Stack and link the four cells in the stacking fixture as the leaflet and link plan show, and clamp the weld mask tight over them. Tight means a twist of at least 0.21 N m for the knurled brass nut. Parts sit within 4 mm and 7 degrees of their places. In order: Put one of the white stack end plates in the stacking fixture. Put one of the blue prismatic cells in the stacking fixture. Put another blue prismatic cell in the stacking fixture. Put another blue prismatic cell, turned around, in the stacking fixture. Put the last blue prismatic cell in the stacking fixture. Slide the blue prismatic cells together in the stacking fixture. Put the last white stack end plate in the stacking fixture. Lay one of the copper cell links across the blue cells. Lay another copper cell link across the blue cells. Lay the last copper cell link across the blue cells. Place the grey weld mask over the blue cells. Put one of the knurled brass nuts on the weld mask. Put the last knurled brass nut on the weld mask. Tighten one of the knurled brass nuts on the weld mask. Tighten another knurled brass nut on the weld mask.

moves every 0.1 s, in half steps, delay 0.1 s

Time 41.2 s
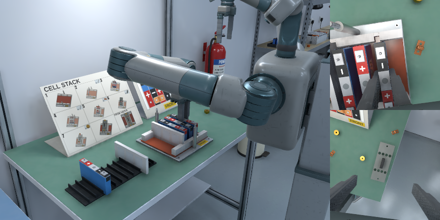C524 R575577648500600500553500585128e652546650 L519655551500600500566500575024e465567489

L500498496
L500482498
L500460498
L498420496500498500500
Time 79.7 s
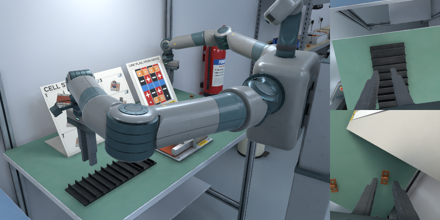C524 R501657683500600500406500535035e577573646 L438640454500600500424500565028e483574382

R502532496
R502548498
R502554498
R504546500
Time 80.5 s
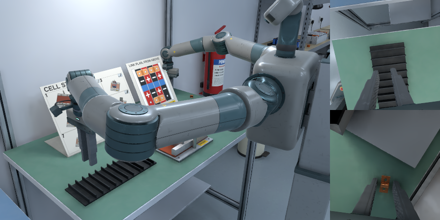C524 R501669683500600500406500535035e575580646 L438640454500600500424500565028e483574382

R504498500500500500464
hold
hold
R502498498
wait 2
R502480500
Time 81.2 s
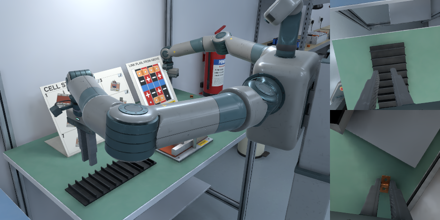C524 R501669683500600500406500535019e575580646 L438640454500600500424500565028e483574382

R504458500
R504416500
R504382498
R502352498
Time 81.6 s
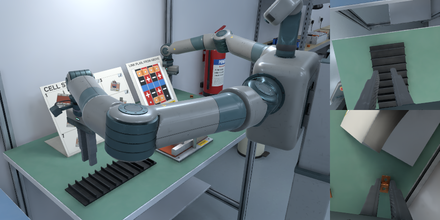C524 R501660683500600500406500535019e577573646 L438640454500600500424500565028e483574382

R502340498
R504336498
R505336492500498500500e482424472
R507342472500486500500
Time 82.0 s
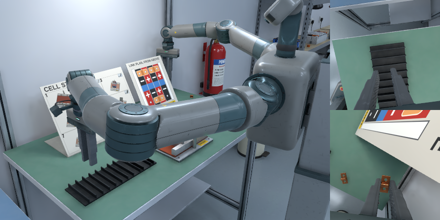C524 R501632683500600500406500535019e578560644 L438640454500600500424500565028e483574382

R511356445500472500500
R516394409500452498500
R519434379498438498500
R523474358498426500500
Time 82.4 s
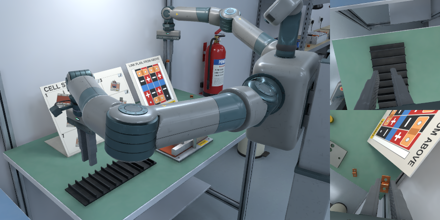C524 R502609672500600501401500516019e584546642 L438640454501600500424500565028e483574382

R522496345498418500500
R525510340498414500500
R525514336496414500500
R525516336496414500500e504490496
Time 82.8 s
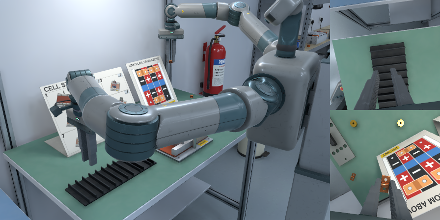C524 R505608645500600502405500467019e592542644 L438640454501600500424500565028e483574382

R523516335496414500500
R523516333498412500500
R523516333498412498500
R523516333498412498500
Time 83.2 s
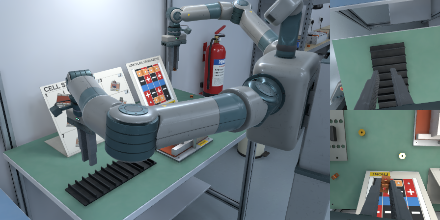C524 R509611617499600501435501424019e590540641 L438640454501600500424500565028e483574382

R523516335496414498500
R525516336496414500500e439494466
R525516336496414500500
R525516334498412500500
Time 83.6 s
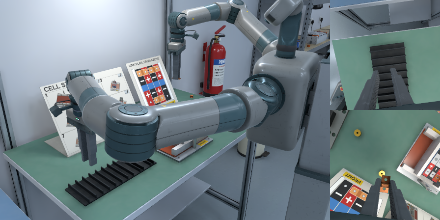C524 R512613588500600501481501402019e580538636 L438640454501600500424500565028e483574382

R525516334498412500500
R523518333498412500500
R523520335496414500500e405506421
R523538341496418498500
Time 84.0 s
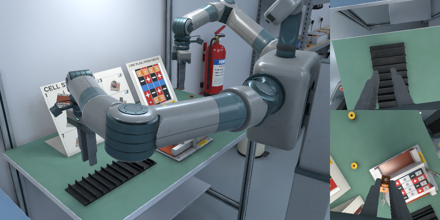C524 R516616559499600501534502406019e565537624 L438640454500600500424500565028e483574382

R522560351496422500500
R519590383498438500500
R516612417498456500500
R510606455498476500500
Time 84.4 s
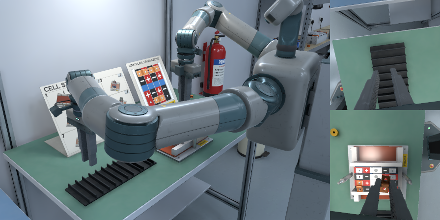C524 R519628535500600501571501429019e548544611 L438640454500600500424500565028e483574382

R506582478
R503546494
hold
R504504500
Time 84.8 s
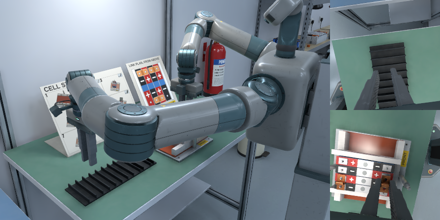C524 R519642531500600500576500435019e544552609 L438640454500600500424500565028e483574382

hold
hold
hold
hold
hold
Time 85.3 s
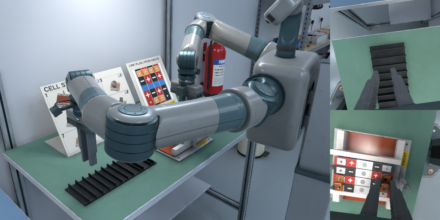C524 R519642531500600500576500435019e544552609 L438640454500600500424500565028e483574382

R502498502
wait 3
R504504500500498500500
R504508500
R504510500
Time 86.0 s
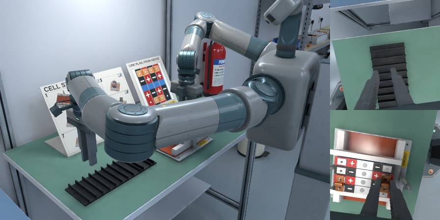C524 R519643531500600500576500435019e544552609 L438640454500600500424500565028e483574382

R502510500e498504502
R502510500e498504502
R502510500e498504502
hold
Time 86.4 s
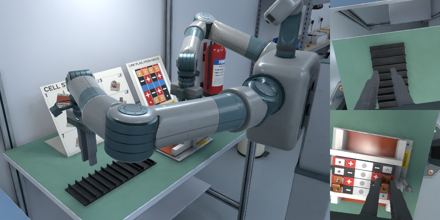C524 R519645531500600500576500435019e543553609 L438640454500600500424500565028e483574382

R502504500
hold
hold
hold
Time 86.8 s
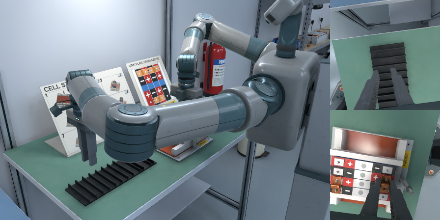C524 R519645531500600500576500435019e543553609 L438640454500600500424500565028e483574382

R504498500500500500510
R504498500500500500508
hold
hold
R502496502
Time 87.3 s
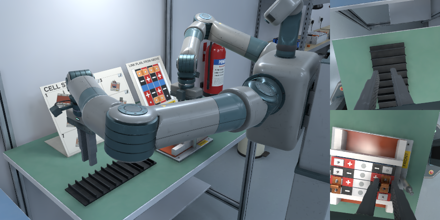C524 R519645531500600500576500435027e543553609 L438640454500600500424500565028e483574382

R502480502
R503460506
R506430523500496502500
R509416551500494500508
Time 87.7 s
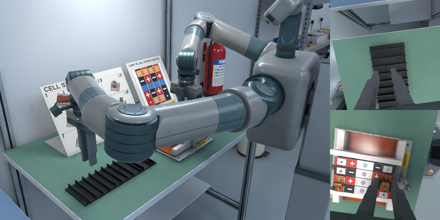C524 R519640533500600500577500436027e545550610 L438640454501600500424500565028e483574382

R513434596500488500500
R518470632498484500500e591506607
R522504657500482500500
R523520665500482500500
